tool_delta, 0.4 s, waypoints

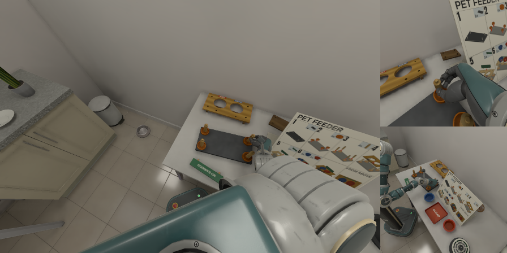R 348 645 296, -23 72 66, 94 -3 35, 10, tips 20 35 124, 24 63 126, 6 57 124, -10 43 56, -22 42 51. Base. Camera 726, 0 86 51, 100 0 0

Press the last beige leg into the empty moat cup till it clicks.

R502501499500499501490t498518493i498486495m499493497r499500500l500500500 B500500500
